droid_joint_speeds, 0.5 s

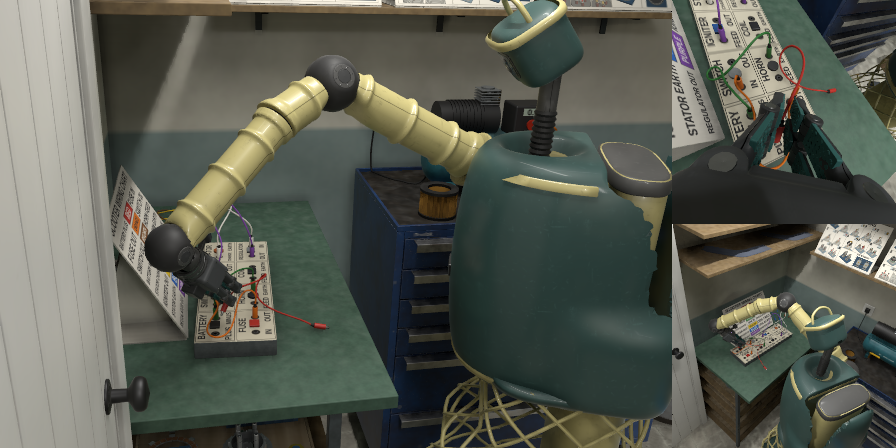R joints 125 -19 45 76 -40 -101 170, 647 176 129, -22 -68 -70, -96 29 1, 11. Torso joints 594. Base. Camera 211 1372 813, 16 -91 -38, -98 -19 4

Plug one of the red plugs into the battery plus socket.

[-0.09, -0.03, -0.06, -0.07, -0.01, 0.03, -0.01, 0.94, 0.000, 0.000, 0.000, 0.000]
